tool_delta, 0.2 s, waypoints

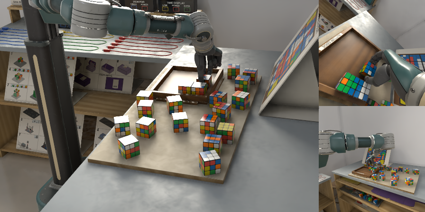R 112 596 1348, 0 100 -4, 33 4 94, 47, tips 16 16 124, 24 78 125, 6 78 126, -10 42 60, -23 41 55. Base. Camera 657, -3 46 89, 100 6 0

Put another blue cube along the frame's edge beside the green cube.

R499502493520500500501t499499500i500500500m500500500r500500501l501500502 B500500500
